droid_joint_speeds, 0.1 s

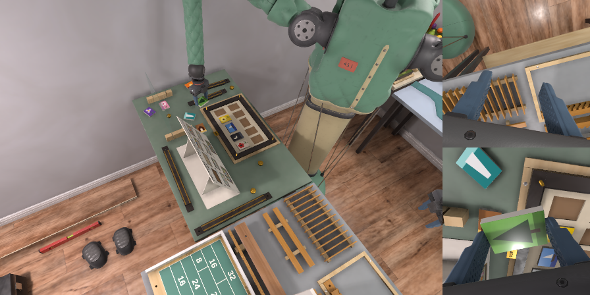R joints 18 113 -92 121 81 -13 -63, 174 -703 154, 6 10 -99, -96 30 -2, 67. L joints 20 77 -33 134 73 -90 -17, 504 408 333, 0 0 -100, 92 39 0, 58. Torso joints 945. Base. Camera 1115 -152 1267, -51 -23 -83, -41 91 1

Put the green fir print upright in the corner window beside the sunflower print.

[0.53, -0.12, -0.70, 0.09, -1.23, 0.08, 1.42, 0.43, 0.01, 0.01, 0.01, 0.01, 0.02, -0.01, 0.00, 0.48, -0.009, 0.000, 0.000, 0.00]
